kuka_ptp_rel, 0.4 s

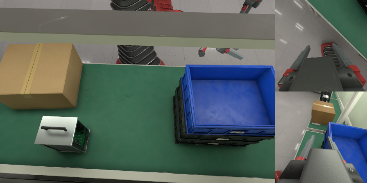R joints -27 25 33 11 73 -32 -58, 794 -129 1217, 61 62 -49, 74 -66 9, 48. L joints 48 37 -30 4 21 -39 20, 654 170 1144, 0 0 -100, 0 -100 0, 80. Torso joints 741. Camera 873 -813 1843, -34 30 -89, 67 74 -1

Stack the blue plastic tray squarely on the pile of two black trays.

END
